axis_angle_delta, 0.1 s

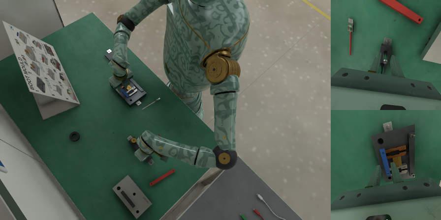R 384 -15 73, 0 0 -100, -92 -38 0, 27. L 376 360 64, -1 0 -100, 92 39 -1, 27. Base. Camera 495 605 1162, -23 -36 -90, -93 35 10

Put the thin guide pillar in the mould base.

right position: 0.0 0.0 0.0; gripper: 2.8
left position: 0.0 0.0 0.0; gripper: 0.0
base: 0.0 0.0 0.0
